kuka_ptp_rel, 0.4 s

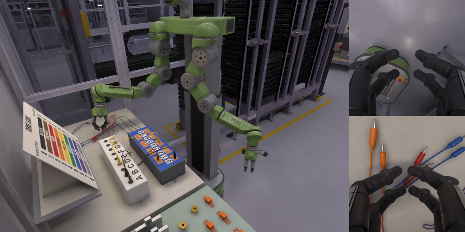R joints 7 -1 47 64 41 -122 55, 573 -261 898, 22 -3 -98, 91 -34 22, 7, tips 18 -14 145, 18 9 145, -18 10 145, -18 -9 145. L joints 105 -31 57 47 155 86 -102, 2 488 671, 0 1 -100, 88 47 1, 24, tips 18 20 146, 18 -20 147, -18 -20 147, -18 20 147. Torso joints 738. Base. Camera 926 927 1586, -56 -67 -49, -75 66 -6

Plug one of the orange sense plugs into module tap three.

R: PTP_REL {A1 0.26, A2 -0.29, A3 0.15, A4 0.26, A5 0.22, A6 -0.08, A7 -0.16}
R: GRIP(16.4)
R: SET_thumb({thumb_x 0.0, thumb_y -2.1, thumb_z 0.8})
R: SET_index({index_x 0.0, index_y 5.5, index_z 1.7})
R: SET_middle({middle_x 0.0, middle_y 5.0, middle_z 1.7})
R: SET_ring({ring_x 0.0, ring_y -5.0, ring_z 1.7})
L: PTP_REL {A1 0.28, A2 -0.39, A3 0.23, A4 0.29, A5 0.09, A6 0.06, A7 -0.33}
L: GRIP(23.3)
SET_base({forward 0.4, left 0.2, turn_left 0.01})
